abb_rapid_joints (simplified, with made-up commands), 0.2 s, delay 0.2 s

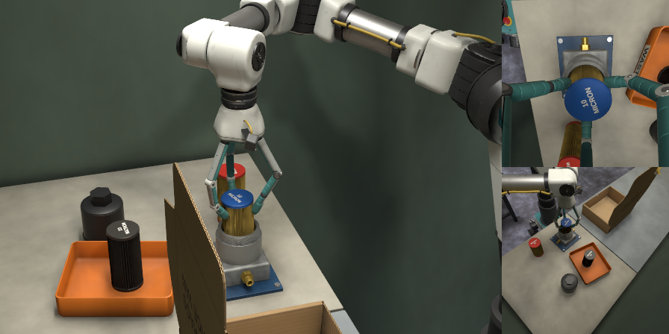R joints 109 47 -94 103 -80 94 -100, 501 -156 967, 0 0 -100, 91 -41 0, 48, tips 0 -27 197, 27 18 198, -27 18 198. Torso joints 277. Base. Camera 673 1050 1739, -14 -86 -49, -99 16 0
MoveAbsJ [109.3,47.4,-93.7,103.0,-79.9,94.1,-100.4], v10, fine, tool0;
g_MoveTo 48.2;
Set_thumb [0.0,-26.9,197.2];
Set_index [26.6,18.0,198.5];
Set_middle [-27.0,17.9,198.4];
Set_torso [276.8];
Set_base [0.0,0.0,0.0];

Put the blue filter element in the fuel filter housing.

MoveAbsJ [108.1,47.5,-94.4,103.2,-80.8,93.0,-100.5], v40, fine, tool0;
g_MoveTo 33.5;
Set_thumb [0.0,10.1,183.2];
Set_index [-22.4,-13.1,174.4];
Set_middle [22.2,-13.6,174.4];
Set_base [-0.1,0.1,0.0];
